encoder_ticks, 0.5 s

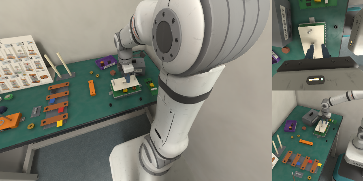R joints -3 1 120 0 58 -88, 446 18 112, 1 0 -100, -100 -1 -1, 27. Torso joints 348. Camera -3 124 554, 60 -22 -77, -34 -94 0
2017,2065,3413,2045,2707,1049,27,348

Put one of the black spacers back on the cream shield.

2115,1979,3605,2043,2607,910,27,348
